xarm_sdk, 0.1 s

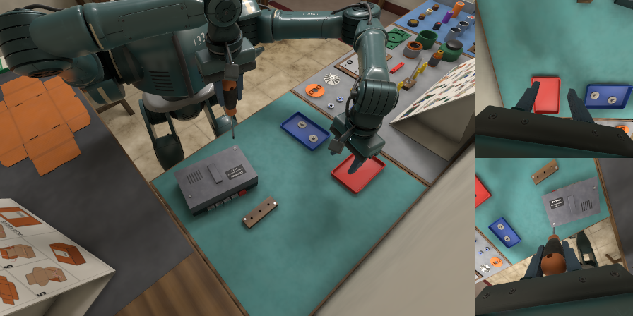R 320 64 255, -1 0 -100, 0 -100 0, 33. L 508 286 111, 0 0 -100, -100 -8 0, 55. Base. Camera 756 -77 676, -53 18 -83, 39 92 -5
right.set_servo_cartesian([319.6, 63.6, 255.4, -180.0, 0.5, 0.2])
right.set_gripper_position(251)
left.set_servo_cartesian([508.2, 286.3, 111.3, -179.9, 0.2, -85.2])
left.set_gripper_position(429)
base.move(0.0, 0.0, 0.0)

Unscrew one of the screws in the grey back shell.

right.set_servo_cartesian([322.4, 62.2, 248.4, -180.0, 0.5, 0.0])
right.set_gripper_position(3)
left.set_servo_cartesian([508.3, 286.3, 111.3, -179.8, 0.2, -85.2])
base.move(-0.2, 0.0, 0.0)
